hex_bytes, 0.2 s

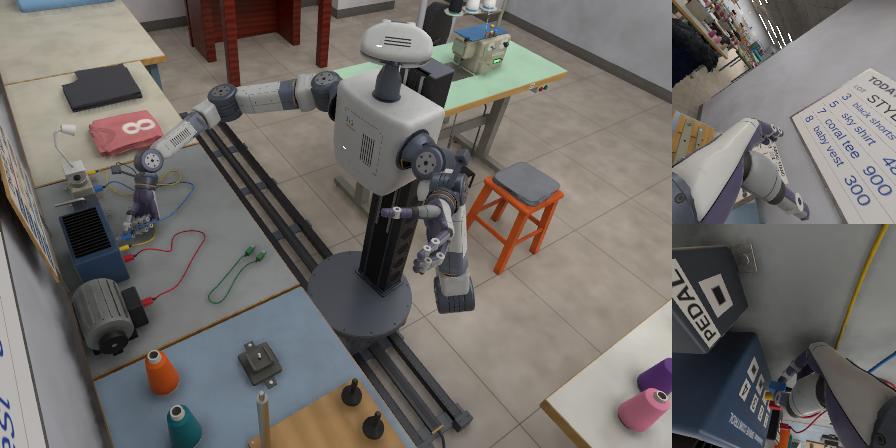R -524 1003 908, -15 9 -98, 12 99 7, 1, tips 15 35 124, 16 59 126, 7 44 63, -10 43 56, -22 42 51. L 169 584 562, -89 -13 -45, -45 -1 89, 96, tips 15 12 123, 21 -106 124, 4 -106 125, -13 -107 122, -28 -104 102. Base. Camera 1851, 6 71 70, 100 -8 0

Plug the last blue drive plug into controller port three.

81C7F7819800800800FFF800800800800800800800800800800800800800800800800800800800800800000800800800800800800800800800800800800800800800800800800
